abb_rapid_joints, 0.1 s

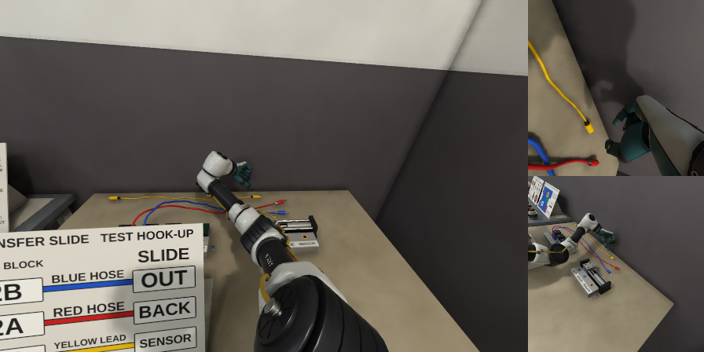R joints 37 48 60 -14 -90 16, 366 -741 84, -63 -32 -71, 50 -87 -4, 16, tips 15 25 124, 16 68 125, 6 44 74, -10 40 66, -22 39 60. Torso joints 300. Base. Head -67 29. Camera 62 -90 562, 30 -80 -52, -92 -38 6
MoveAbsJ [37.1,47.7,60.0,-14.0,-90.2,15.8], vmax, fine, tool0;
g_MoveTo 16.1;
Set_thumb [14.7,25.1,124.2];
Set_index [15.5,68.5,125.1];
Set_middle [6.2,43.8,74.1];
Set_ring [-9.7,40.3,65.8];
Set_little [-21.6,38.9,59.5];
Set_torso [299.7];
Set_base [0.0,0.0,0.0];
Set_head [-67.4,29.3];

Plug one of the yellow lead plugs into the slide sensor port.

MoveAbsJ [35.2,48.2,57.5,-14.5,-87.3,20.2], vmax, fine, tool0;
g_MoveTo 15.7;
Set_thumb [14.9,25.0,124.2];
Set_index [15.4,68.7,125.1];
Set_middle [6.1,43.7,74.1];
Set_ring [-9.7,40.3,65.9];
Set_little [-21.4,38.9,59.5];
Set_head [-67.3,29.3];
